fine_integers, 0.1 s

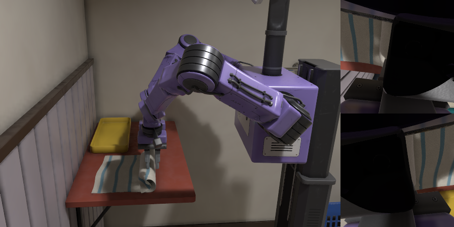R 449 -38 848, 0 8 -100, 100 9 1, 22. L 441 54 848, 1 -9 -100, -100 -9 0, 22. Base. Camera 351 1021 1356, 3 -95 -31, -100 -3 1
44909,-3811,84844,-20806,-22758,-911,2231,44088,5379,84842,22759,-20764,1061,2222,0,0,0

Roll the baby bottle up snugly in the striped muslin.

47219,-3635,84630,-20782,-22751,-900,2229,46398,5557,84529,22741,-20743,1044,2223,4,0,0
